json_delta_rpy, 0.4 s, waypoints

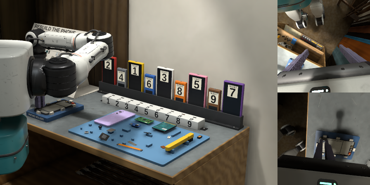R 518 -92 48, 0 0 -100, 77 -64 0, 9. L 337 159 181, 0 0 -100, 0 100 0, 128. Camera -1168 -424 639, 95 -3 -31, -3 -100 1

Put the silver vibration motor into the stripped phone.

{"right": {"position": {"x": 1.0, "y": -0.1, "z": -9.4}, "rotation": {"roll": 0.0, "pitch": -0.1, "yaw": 0.0}, "grip": 0.05}, "left": {"position": {"x": 0.1, "y": 0.2, "z": -0.1}}}
